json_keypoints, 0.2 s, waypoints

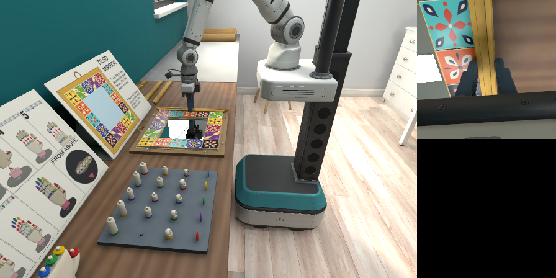R 466 230 32, 0 0 -100, 0 -100 0, 24. Base. Camera 262 1230 502, 11 -84 -53, -99 -11 -3
{"arm": {"points": [466.3, 230.4, 151.9, 466.1, 252.2, 31.9, 466.1, 207.9, 32.0]}, "base": [0.0, 0.0, 0.000]}

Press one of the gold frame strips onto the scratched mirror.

{"arm": {"points": [467.0, 231.0, 153.9, 466.1, 258.2, 33.6, 466.1, 201.9, 34.1]}, "base": [-0.1, 0.0, 0.000]}
